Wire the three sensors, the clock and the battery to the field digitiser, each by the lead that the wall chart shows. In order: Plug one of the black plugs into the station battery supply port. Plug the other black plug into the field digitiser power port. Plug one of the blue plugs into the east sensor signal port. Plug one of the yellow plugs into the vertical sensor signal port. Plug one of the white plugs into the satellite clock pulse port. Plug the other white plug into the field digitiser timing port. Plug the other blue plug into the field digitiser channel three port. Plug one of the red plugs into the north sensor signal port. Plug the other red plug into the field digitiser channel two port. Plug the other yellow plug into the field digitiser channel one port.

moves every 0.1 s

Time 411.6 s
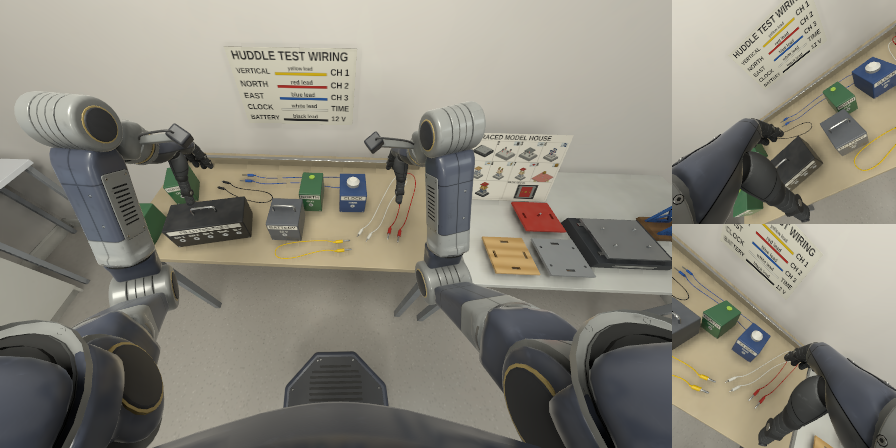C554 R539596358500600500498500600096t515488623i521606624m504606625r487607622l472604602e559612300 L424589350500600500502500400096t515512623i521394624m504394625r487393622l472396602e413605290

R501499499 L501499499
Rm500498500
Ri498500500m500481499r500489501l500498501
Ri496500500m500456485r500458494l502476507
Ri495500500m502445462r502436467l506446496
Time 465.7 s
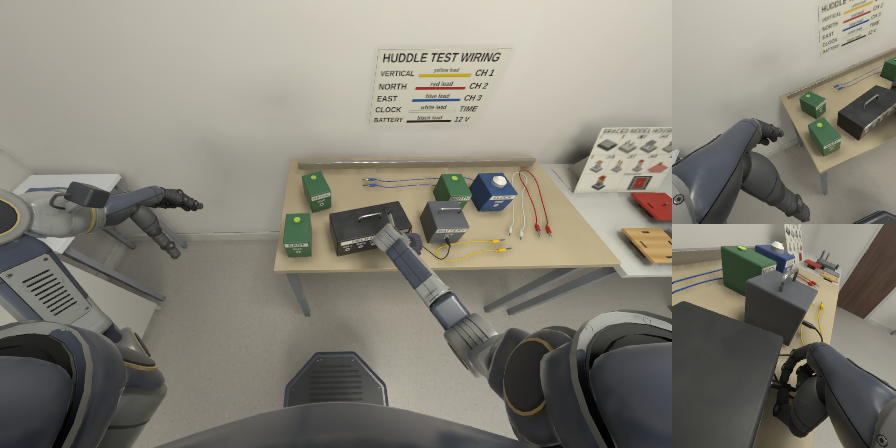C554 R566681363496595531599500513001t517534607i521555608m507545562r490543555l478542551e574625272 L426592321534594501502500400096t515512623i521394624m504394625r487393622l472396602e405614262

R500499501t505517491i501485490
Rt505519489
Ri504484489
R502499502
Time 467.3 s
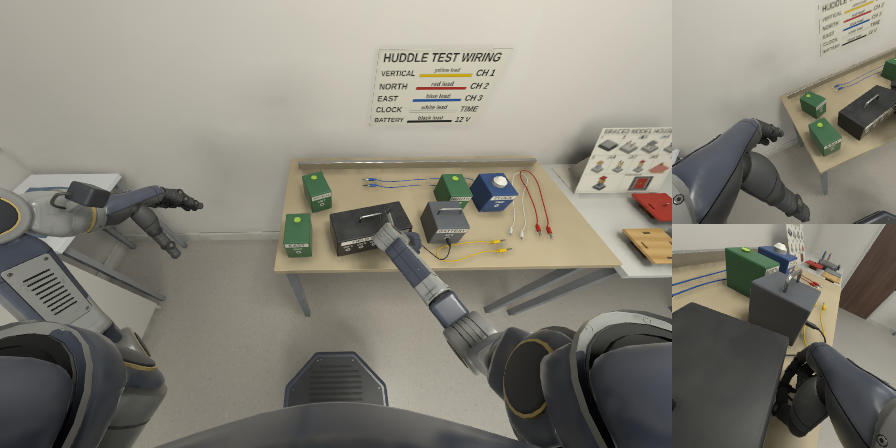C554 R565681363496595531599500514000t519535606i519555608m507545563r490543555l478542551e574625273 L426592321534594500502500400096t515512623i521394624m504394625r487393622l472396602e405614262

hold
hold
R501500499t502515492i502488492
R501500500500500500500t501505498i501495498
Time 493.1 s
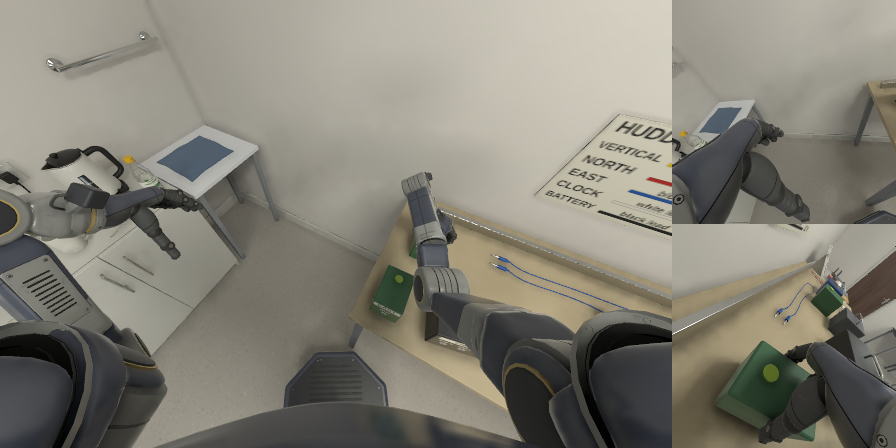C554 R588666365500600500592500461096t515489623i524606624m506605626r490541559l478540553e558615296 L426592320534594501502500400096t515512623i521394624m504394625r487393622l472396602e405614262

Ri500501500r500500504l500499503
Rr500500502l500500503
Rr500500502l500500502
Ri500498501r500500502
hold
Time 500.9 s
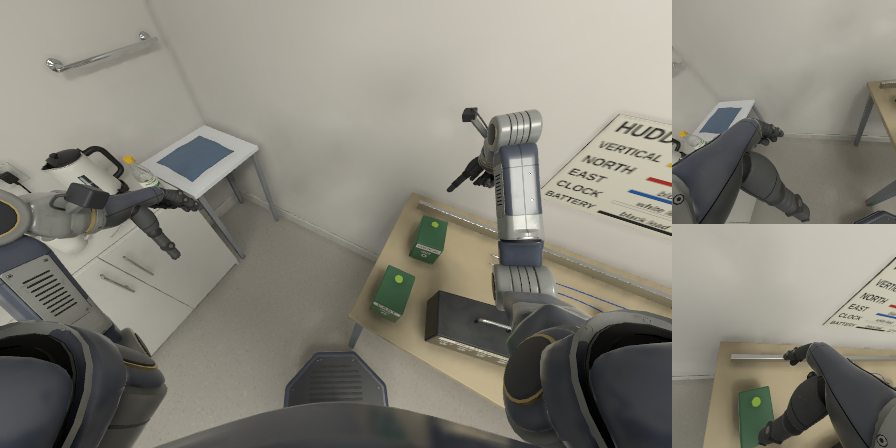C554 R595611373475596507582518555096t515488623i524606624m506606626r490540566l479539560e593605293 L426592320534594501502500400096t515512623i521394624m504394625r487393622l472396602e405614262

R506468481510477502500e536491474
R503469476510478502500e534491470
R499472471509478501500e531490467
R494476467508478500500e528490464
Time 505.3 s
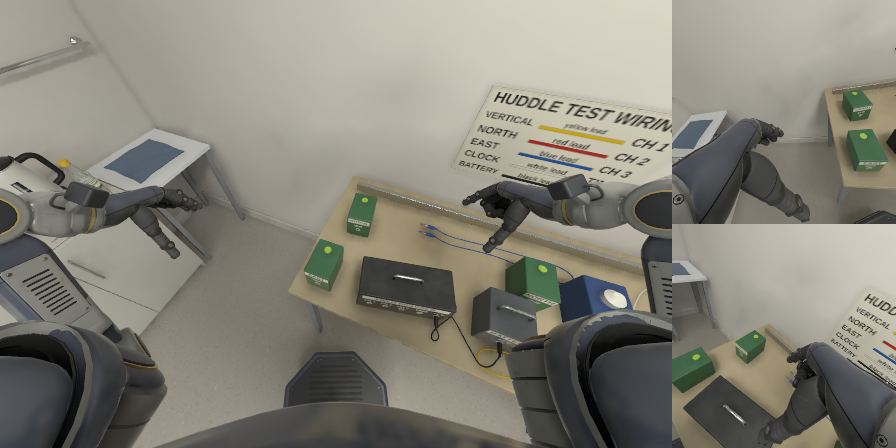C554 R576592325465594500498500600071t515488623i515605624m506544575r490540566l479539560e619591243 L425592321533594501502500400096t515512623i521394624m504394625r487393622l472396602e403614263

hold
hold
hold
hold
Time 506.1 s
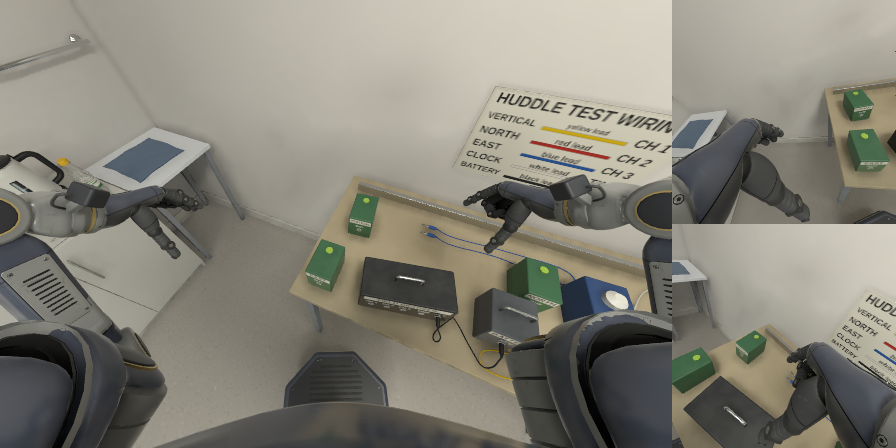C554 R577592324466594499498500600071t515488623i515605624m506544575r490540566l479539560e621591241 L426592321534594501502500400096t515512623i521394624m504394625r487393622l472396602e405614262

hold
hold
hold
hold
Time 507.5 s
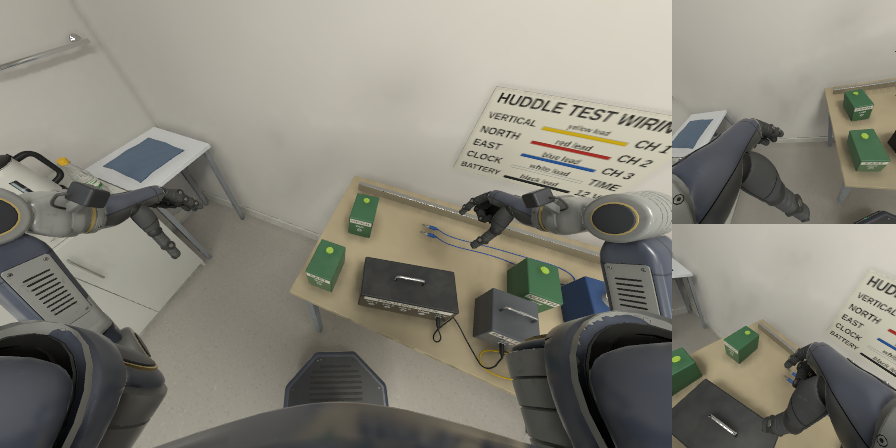C554 R582607332464593502506500600053t515501624i515593625m506544575r490540566l479539560e615600240 L426592321534594501502500400096t515512623i521394624m504394625r487393622l472396602e405614262

R517546523500507501500t500508501i500492501m500500499r500500499l500500499e484520501
R517546524501507501500t500502500i500499500r500501500l500499500e484519503
R516547525501508501500t500508500i500492500m500500498r500500499l500500499e485517505
R516547524501508501500t500497499i500503499m501500500r500500501l501500500e486515508
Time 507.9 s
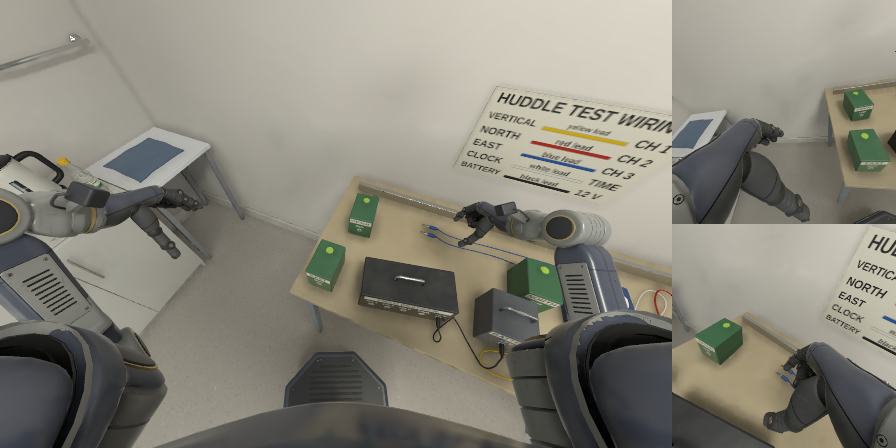C554 R589629344462592506517501599045t516506625i515587626m506544574r490540566l478539559e608609242 L426592321534594501502500400096t515512623i521394624m504394625r487393622l472396602e405614262

R517547524501507501500e488513510
R517547525501508501500t500496500m500500501e490511513
R517546525501508500500e491509515
R517546524501508500500e493507518
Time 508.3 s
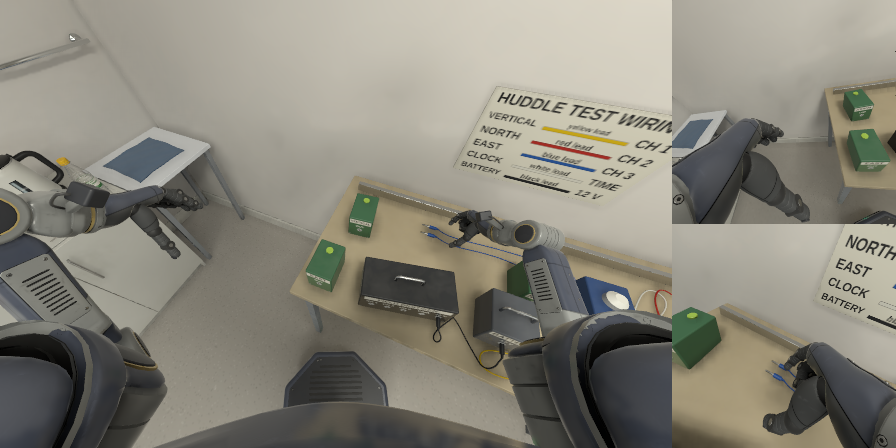C554 R597650355462592510527501596048t515504625i515590625m506544574r490540567l479539559e604613247 L426592321534594501502500400096t515512623i521394624m504394625r487393622l472396602e405614262

R516546524501508501500e494505520
R516544524501507501500e495503523
R515538521502507501500e496501523
R512531517502506500500
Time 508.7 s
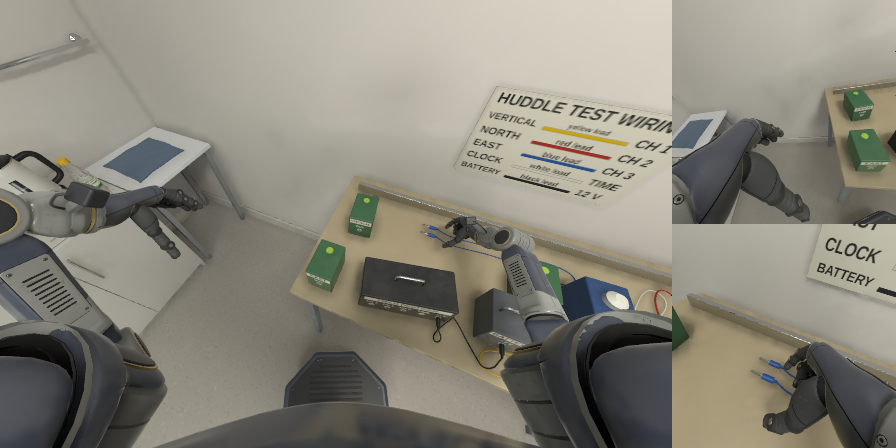C554 R603670366461591515537501593048t516504625i515590625m506544574r490540567l479539559e602615257 L426592321534594501502500400096t515512623i521394624m504394625r487393622l472396602e405614262

R509521512501504500500
R506513508501503500500
R504505504
hold
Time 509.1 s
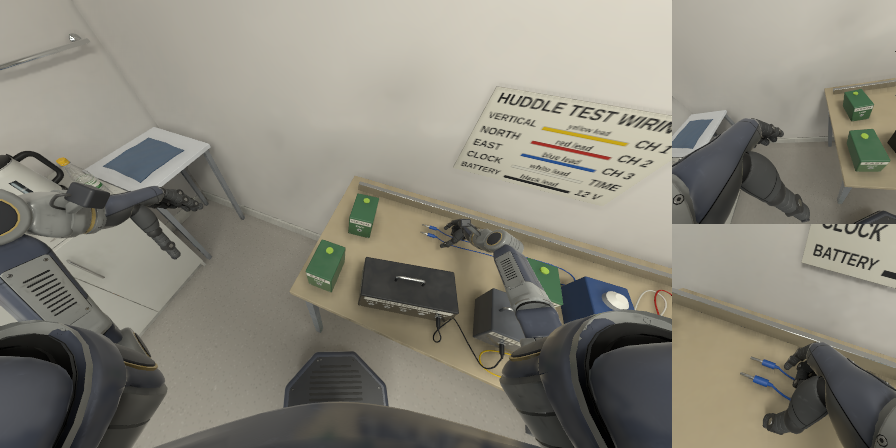C554 R606677370461591517541500591048t516504625i515590625m506544574r490540567l479539559e601614262 L426592320534594501502500400096t515512623i521394624m504394625r487393622l472396602e405614262

R500499499
hold
R498500500
R492503501498500501500
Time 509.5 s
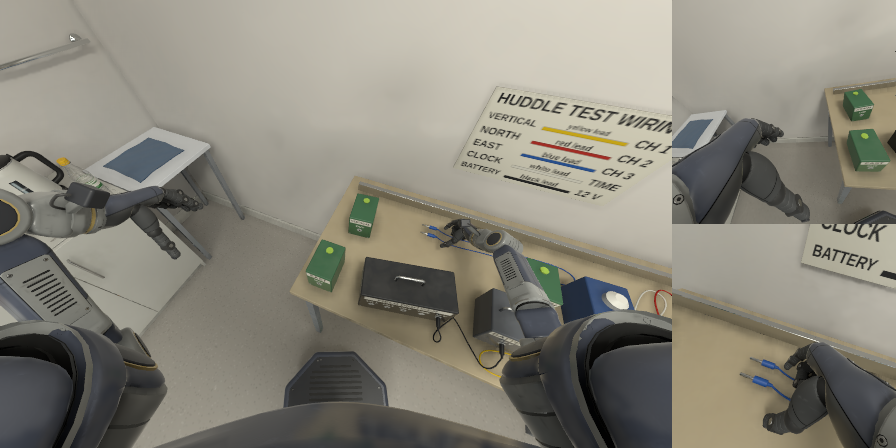C554 R606677370462591517541500591048t516504625i515590625m506544574r490540567l479539559e601615262 L426592320534594501502500400096t515512623i521394624m504394625r487393622l472396602e405614262

R486507503497499501500
R482509504496499501500
R481510504496499502500
R487511502
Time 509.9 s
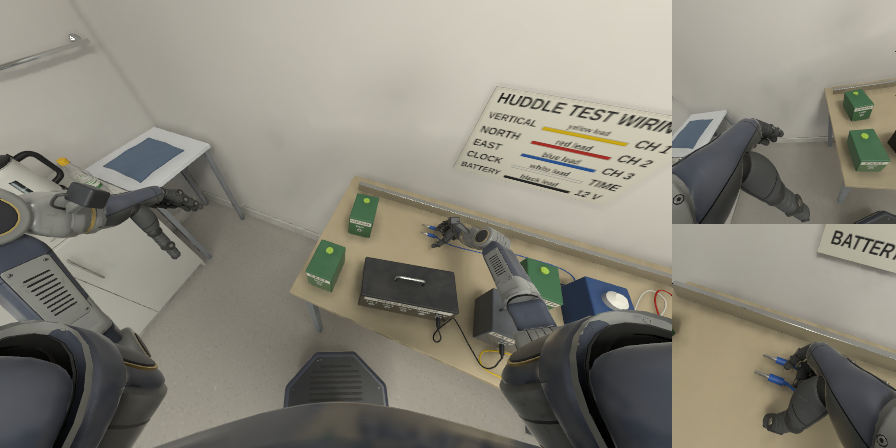C554 R599681372459591512540506592048t516504625i515590625m506544574r490540567l479539559e600615266 L426592321534594501502500400096t515512623i521394624m504394625r487393622l472396602e405614262

R495511501
R501509502500500500500
R503506505
R504503508
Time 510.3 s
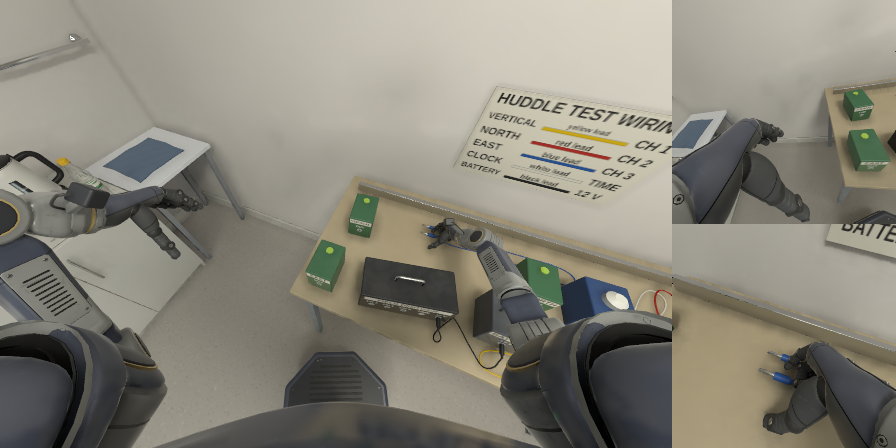C554 R598686373459590511539507592048t516504625i515590625m506544574r490540567l479539559e598614270 L426592320534594501502500400096t515512623i521394624m504394625r487393622l472396602e405614262

R504501510
R505501510
R504501508
R503501504i499502500
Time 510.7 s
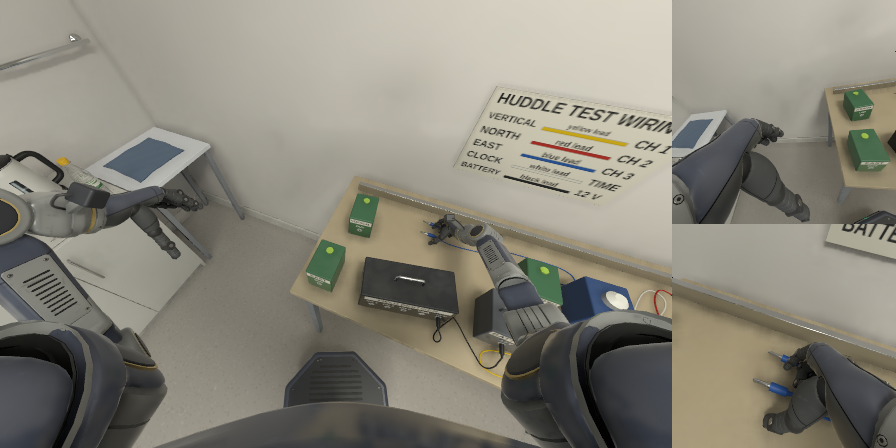C554 R600686378459590511539506592047t516504625i516589625m506544574r490540567l479539559e599612276 L426592321534594501502500400096t515512623i521394624m504394625r487393622l472396602e405614262

R501501501i499503500
hold
Ri499504500
hold
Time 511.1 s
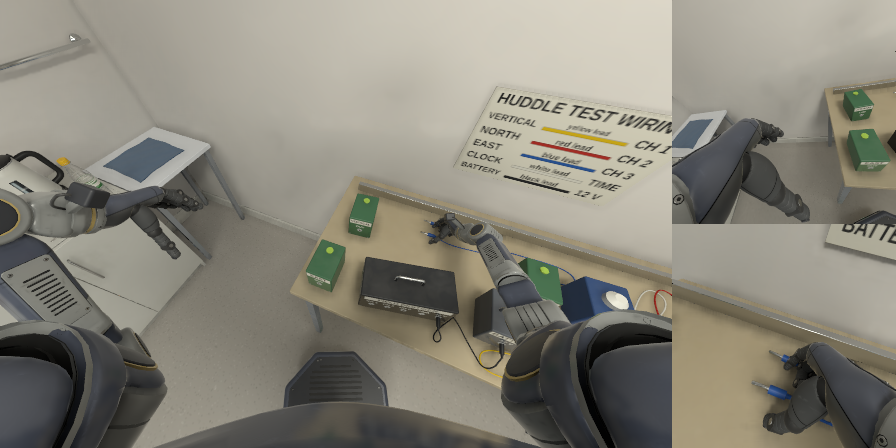C554 R600686379459590512539506592048t515504625i515589625m506544574r490540567l479539559e598612276 L426592321534594501502500400096t515512623i521394624m504394625r487393622l472396602e405614262

Rt500502497i499496493
R499501498500500500500t501508491i501489483
Rt500511483i501488483
R499499498501500500500t500509485i501491489
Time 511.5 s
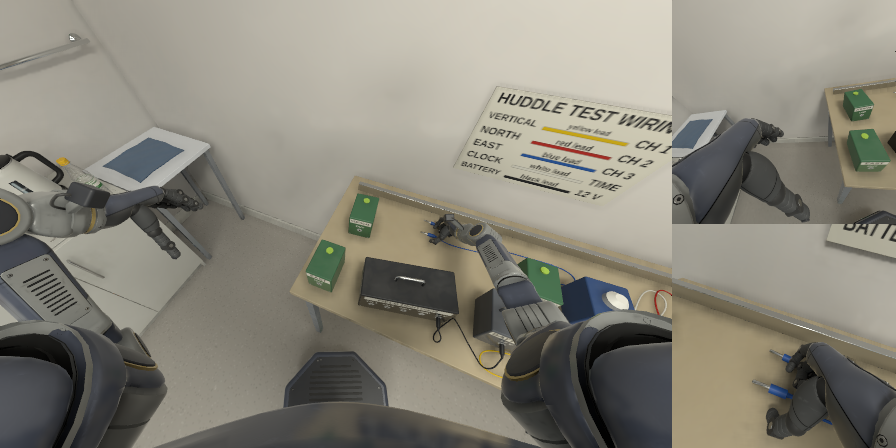C554 R600686378459590512539506592034t516512616i516579611m506544574r490540567l479539559e598612275 L426592320534594501502500400096t515512623i521394624m504394625r487393622l472396602e405614262

R499499497502500499500t500509490i501490497
Rt501510496i501493499
R499499498501500499500t501508499i501495500
R498499499502500499500t500502500i500496500
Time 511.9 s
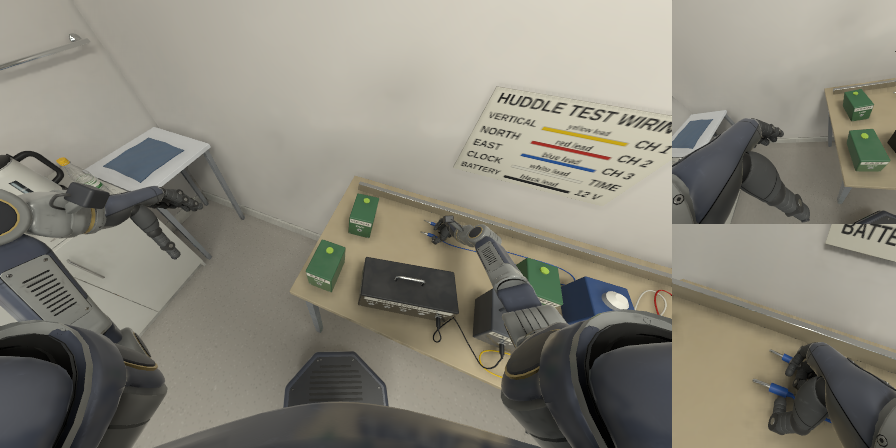C554 R600686378460591513539504592019t517523606i517570608m506544574r490540567l479539559e598613274 L426592320534594501502500400096t515512623i521394624m504394625r487393622l472396602e405614262

Re502500498
R499500498501500500500t500499500
R500499498502500500500t500503500i500499500
R499499498t501504500
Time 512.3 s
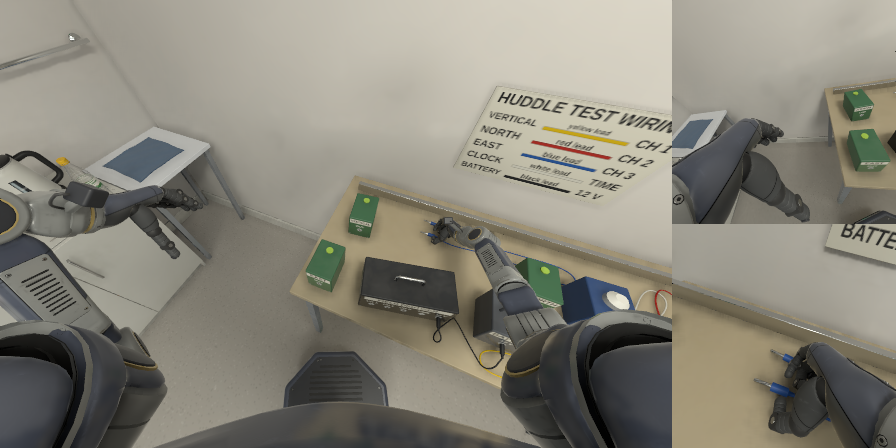C554 R599686378461591516539501592017t517523607i517567608m506544574r490540567l479539559e598614273 L426592320534594501502500400096t515512623i521394624m504394625r487393622l472396602e405614262

R499501498501500499500t500502499i500497499r500500499
R499504498t500501500i500499500
R499507498t500502499i500497499
R500508499t500501500i500501500
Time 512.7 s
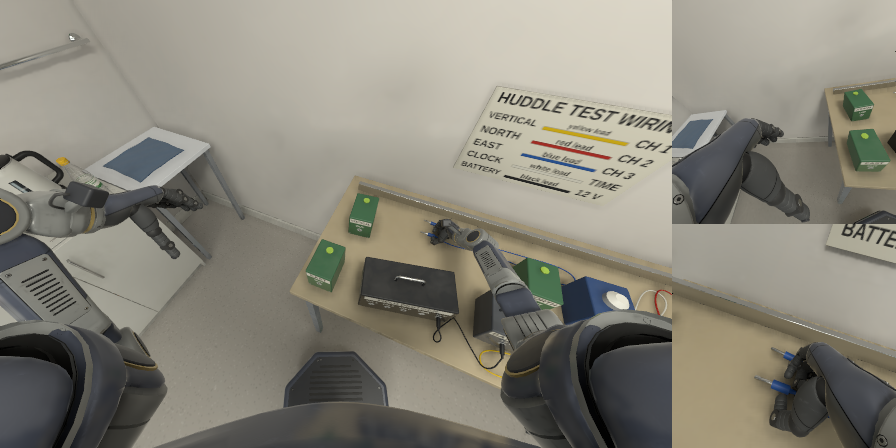C554 R599688377461591516539500592013t517526606i517566608m506544574r490540566l479539559e597614273 L426592320534594501502500400096t515512623i521394624m504394625r487393622l472396602e405614262

R500507499
R500506499
R500504499
R500502499
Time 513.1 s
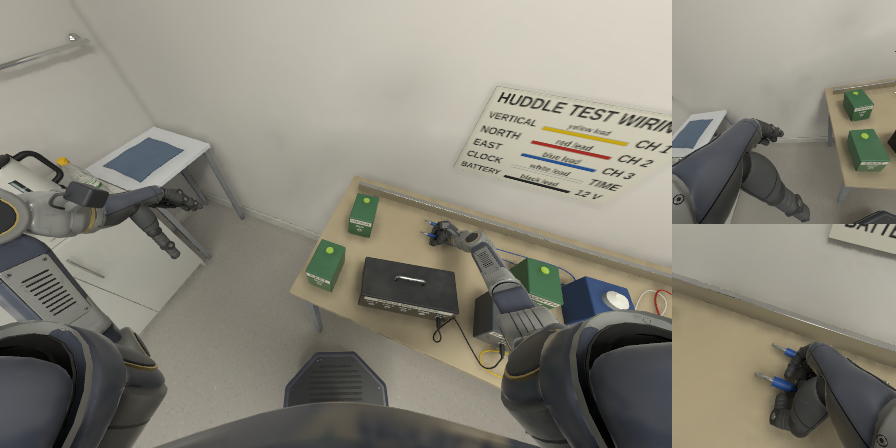C554 R599690378461591517539500592013t517527606i517566607m506544574r490540566l479539559e596615274 L426592320534594501502500400096t515512623i521394624m504394625r487393622l472396602e405614262

Rt500500501
hold
hold
R500501499t500505501i500495501
hold
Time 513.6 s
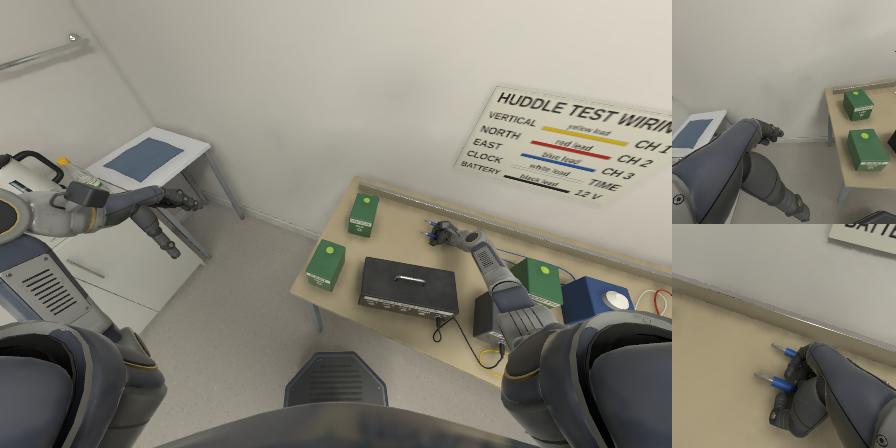C554 R599690378461591517539500592013t518527606i518566607m506544574r490540566l479539559e596615275 L426592321534594501502500400096t515512623i521394624m504394625r487393622l472396602e405614262

hold
R499501498i501495500
R499501498i501495500
Rt500502500i501495500
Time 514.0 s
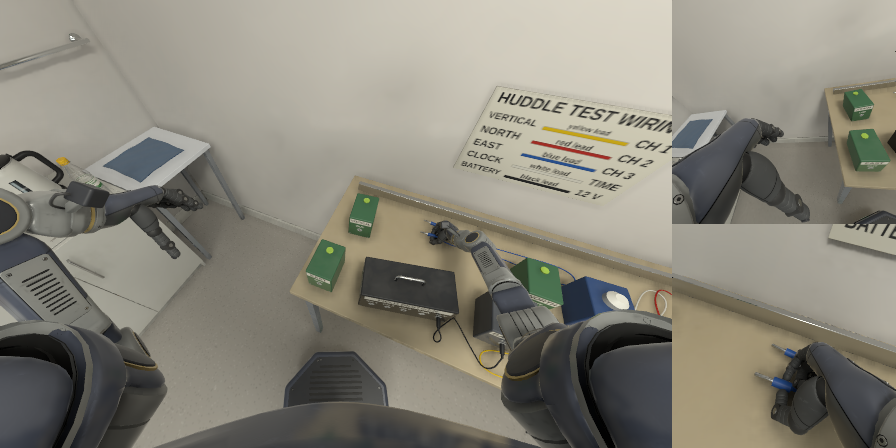C554 R599690378461591517539500592004t518532607i518560608m506544574r490540566l479539559e596615274 L426592321534594501502500400096t515512623i521394624m504394625r487393622l472396602e405614262

Ri500499500
Rt500501498i500497498m500500499
Rt500505497i501494496m500500497r500500497l500500498
Rt500508496i501491495
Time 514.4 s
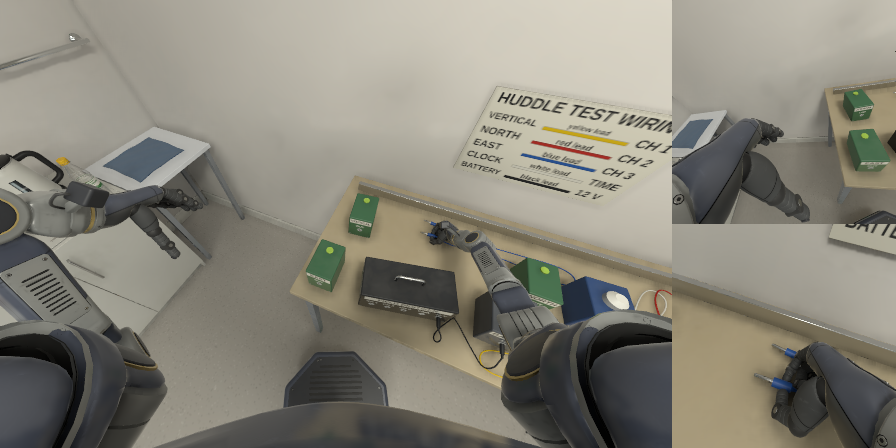C554 R599690378461591517539500592003t518533606i518558608m506544574r490540566l479539559e596615274 L426592321534594501502500400096t515512623i521394624m504394625r487393622l472396602e405614262

Rm500500497r500500497l500500497
Rt501508497i502492497m500500497r500500497
R500497499m500500497r500500497l501501498
R500494499i502491496m500500497r500500497l501501498
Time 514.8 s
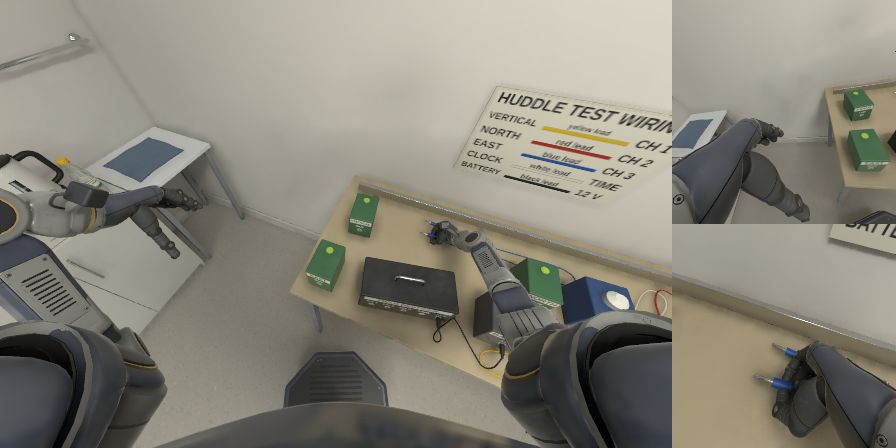C554 R599690377462591516539500592002t518534606i520557608m506544569r490540561l479540556e596615274 L426592320534594501502500400096t515512623i521394624m504394625r487393622l472396602e405614262

R500491499t500505498i500494497m500500497r500500497l500501498
R500490499t500503498i499496498m500500497l500500498
R500486499m500500497r500501498l500500498
R500483499l500501498
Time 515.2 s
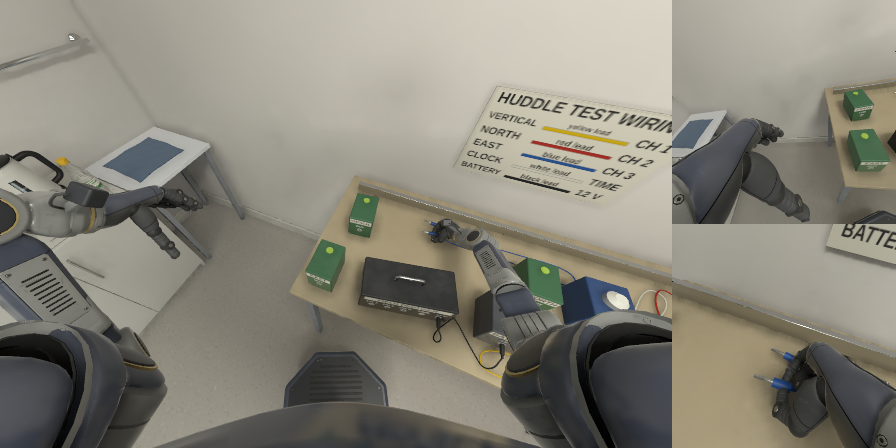C554 R599686377462591517540500592002t518534606i518558608m506544565r490540558l479540553e598614272 L426592320534594501502500400096t515512623i521394624m504394625r487393622l472396602e405614262

R500484499m500501498e507495496
R500487499r499501499
R500492499
hold
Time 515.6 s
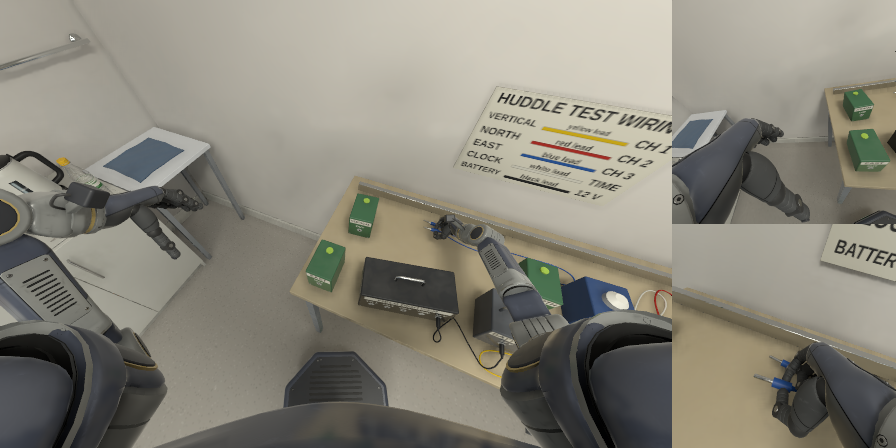C554 R599681377462591517540500592002t518534606i518558608m506545563r490541557l478541552e600613270 L426592320534594501502500400096t515512623i521394624m504394625r487393622l472396602e405614262

hold
R499490499i501494497r500501500
R498479499t501506497i502492496
R492468499t501507497r500501499
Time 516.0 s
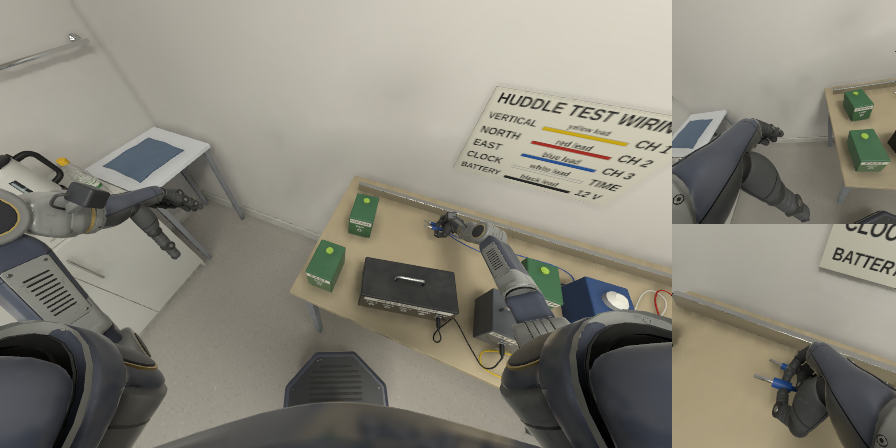C554 R599677377461591517540500592002t518534606i518558608m506545563r490542557l478541552e601613268 L426592320534594501502500400096t515512623i521394624m504394625r487393622l472396602e405614262

R482463497t501508497i502491496r500501499
R465470496t501509496i501490495l500500499e499504492
R448480495t501511495i501489494e490509495
R440487494t502513493i502487492e483513497
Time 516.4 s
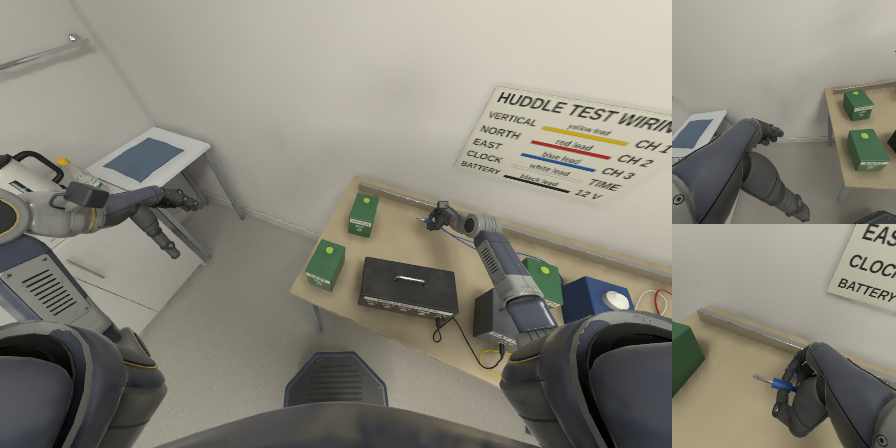C554 R584664376462591517540500592002t518534606i518557608m506545563r490543556l478541551e599615265 L426592320534594501502500400096t515512623i521394624m504394625r487393622l472396602e405614262

R439491494t502515492i503486491e480513500
R439493494t502516491i503484490e479513503
R440492494t503518490i504483489e479511506
R440492493t502514493i502487492m500501499r500501499e480508509
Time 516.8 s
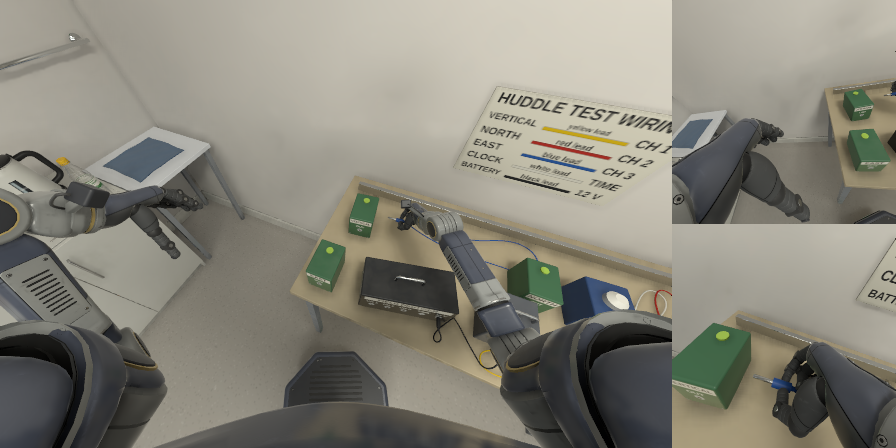C554 R557660374462591517540500592001t518534606i519556608m506545563r490543556l478541551e590621265 L426592320534594501502500400096t515512623i521394624m504394625r487393622l472396602e405614262

R440492493t502512494i502489494e481506512
R440493494t501510495i501490495l500501500e482504516
R442493494t501511494i499489494e484501520
R449493494t502508496i497492496e486498520
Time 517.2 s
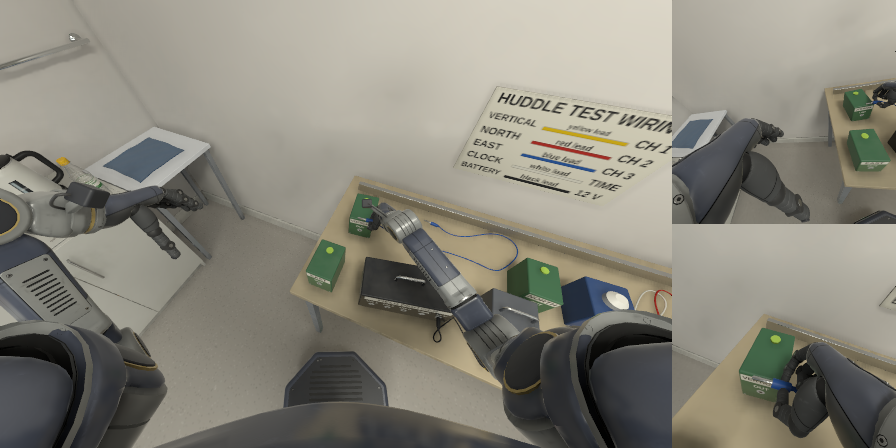C554 R530657371462591516540500592002t517534606i518557608m506546562r490544556l478542551e582623272 L426592320534594501502500400096t515512623i521394624m504394625r487393622l472396602e405614262

R457494495t502510495i502490495e488497519
R469496496t502512493i502489493e491497515
R481497497500500501500t502508496i502492496e494498511
R492498498
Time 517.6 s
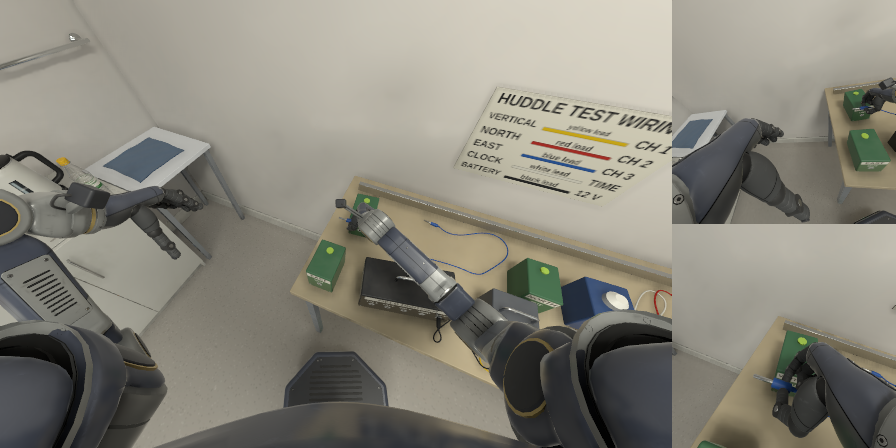C554 R515655369461591516540500592002t518534606i518557608m506546562r490544556l478542551e578622278 L426592320534594501502500400096t515512623i521394624m504394625r487393622l472396602e405614262

R499499499
hold
Ri501492495
hold
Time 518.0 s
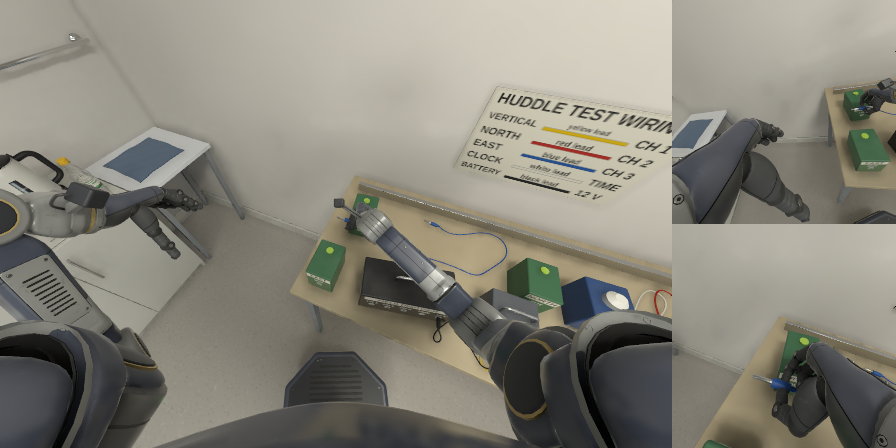C554 R515655370461591516540500592002t518534606i520557608m506546562r490544556l478542551e578622279 L426592320534594501502500400096t515512623i521394624m504394625r487393622l472396602e405614262

hold
hold
R502500499
hold
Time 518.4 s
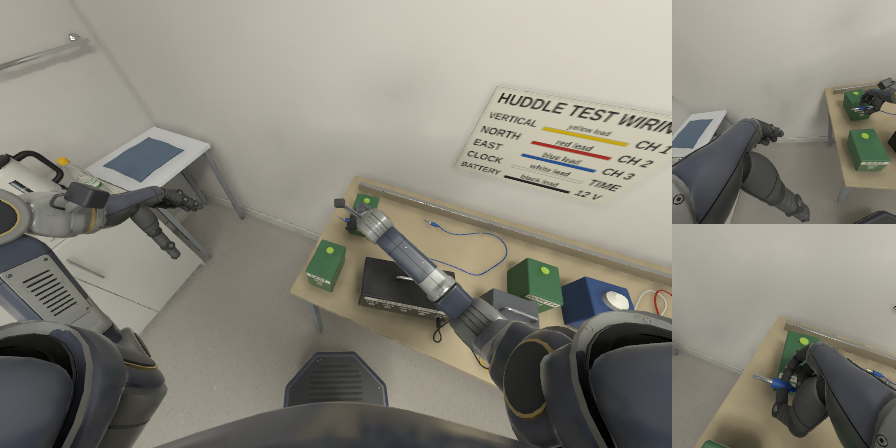C554 R515655370461591516540500592002t518534606i520557608m506546562r490544556l478542551e578622279 L426592320534594501502500400096t515512623i521394624m504394625r487393622l472396602e405614262

hold
hold
B499502498
B497507492
R500499498 B495514484
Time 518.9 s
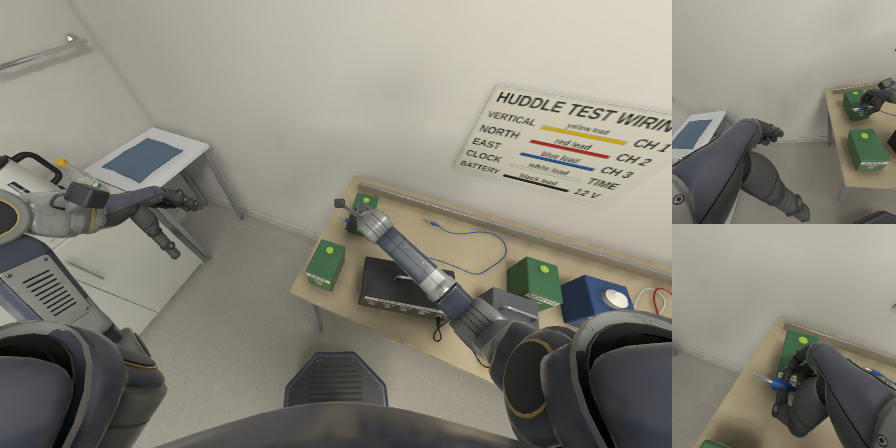C554 R515655369461591516540501592002t518534606i520557608m506546562r490544556l478542551e577622278 L426592320534594501502500400096t515512623i521394624m504394625r487393622l472396602e404614261

B493521476
B490528469
B488535462
B486541455
